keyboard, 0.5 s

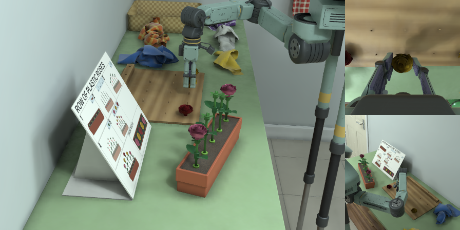R 88 734 1781, 0 100 0, 12 0 99, 46. Base. Camera 806, 1 44 90, 100 -3 0

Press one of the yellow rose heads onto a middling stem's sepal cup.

> d16 r54 s93 e13 x10
